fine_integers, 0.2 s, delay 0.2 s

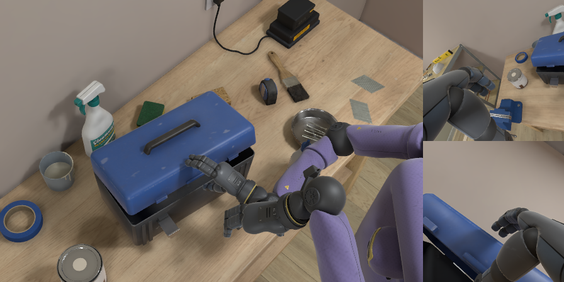R 604 -266 237, 77 -41 -49, 43 -23 87, 83, tips 17 -11 104, 26 92 107, 7 92 107. L 493 17 514, 0 0 -100, -100 0 0, 83, tips 17 11 104, 26 -92 107, 7 -92 107. Camera 614 512 1531, -2 -56 -82, -100 -5 6
60440,-26628,23669,18430,11028,6435,8260,1686,-1119,10405,2632,9167,10688,718,9167,10688,49350,1654,51446,22206,-22195,-50,8260,1674,1076,10425,2632,-9176,10656,718,-9176,10656

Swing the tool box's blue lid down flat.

59774,-26082,21007,18556,11183,6553,8260,1681,-1153,10454,2632,9192,10643,718,9192,10692,49144,1540,51550,22212,-22215,-26,8260,1674,1076,10425,2632,-9176,10656,718,-9176,10656
